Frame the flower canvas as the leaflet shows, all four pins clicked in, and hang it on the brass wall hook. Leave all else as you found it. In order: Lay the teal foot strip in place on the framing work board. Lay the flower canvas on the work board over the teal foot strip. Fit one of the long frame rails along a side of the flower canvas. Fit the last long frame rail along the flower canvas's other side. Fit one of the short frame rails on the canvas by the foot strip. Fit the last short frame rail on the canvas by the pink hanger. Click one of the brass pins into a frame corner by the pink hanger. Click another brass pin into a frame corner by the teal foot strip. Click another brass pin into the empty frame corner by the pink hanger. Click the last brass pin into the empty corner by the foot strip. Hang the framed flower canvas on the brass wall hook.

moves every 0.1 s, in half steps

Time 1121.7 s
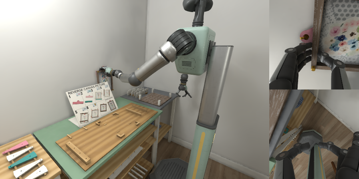C518 R635632588501600503600499505019t500481629i523602629m500518630r477601631e682501598 L418559578420499560499600500011t500516644i523488646m500488646r477488646e503552464

hold
Lt500481491i500510496m500511495r500513494
Lt500495498i500503499m500503499r500503499
Lt500501500i500499500m500499500r500499500
hold
Lt500500499i500499500m500499500r500499500
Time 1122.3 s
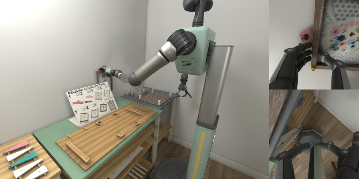C518 R635632588501600503600499505019t500481629i523602629m500518630r477601631e682501598 L417559578420499560499600500015t500519644i523486647m500486646r477486647e503552464

Lt500500499i500499500m500499500
Lt500503500i500496500m500497500r500497500
Lt500508501i500491500m500491500r500490500
Lt500511501i500490500m500490500r500489500
Lt500507501r500492500
Lt500503500
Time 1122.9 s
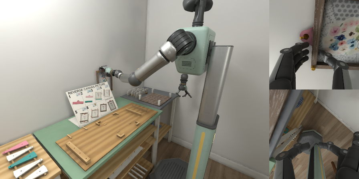C518 R635632588501600503600499505019t500481629i523602629m500518630r477601631e682501598 L417559578420499560499600500033t500527645i523476647m500477647r477476647e503552464

Lt500499500
L505498493t500499500
L514498486
L523498479
L529498475
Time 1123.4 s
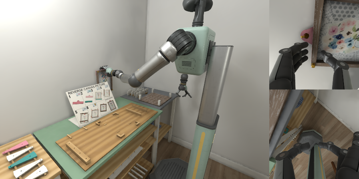C518 R635632588501600503600499505019t500481629i523602629m500518630r477601631e682501598 L420559576420500560500600500034t500527645i523475647m500475647r477475647e503553460

L535502471
L544506464
L555508457
L564512448e511524444
L564510448
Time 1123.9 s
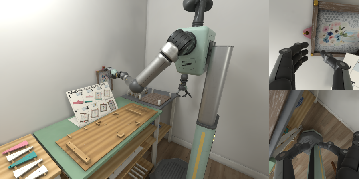C518 R635632588501600503600499505019t500481629i523602629m500518630r477601631e682501598 L434561566420500560500600500034t500527645i523475647m500475647r477475647e506560447

L550508460
L535506471
L517502485
L504500495
hold
